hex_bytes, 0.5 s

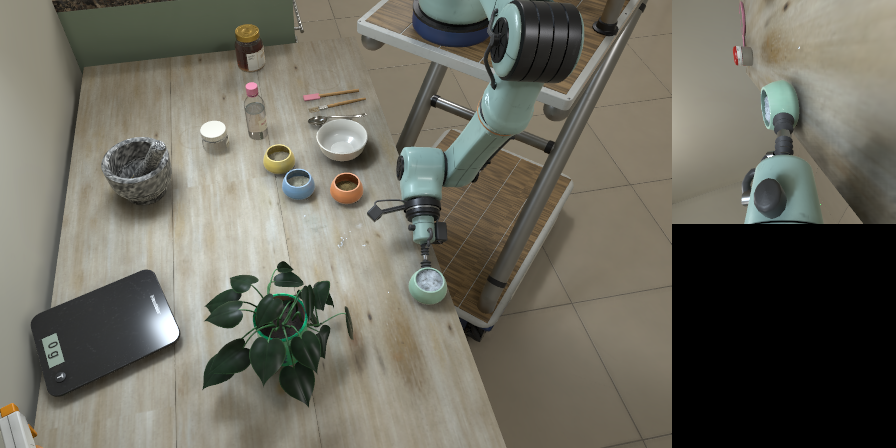R 159 872 601, 1 37 -93, -34 87 34, 0. Camera 895, 0 78 63, 100 0 0

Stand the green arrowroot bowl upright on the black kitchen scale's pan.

82B7897DF800800800FFF
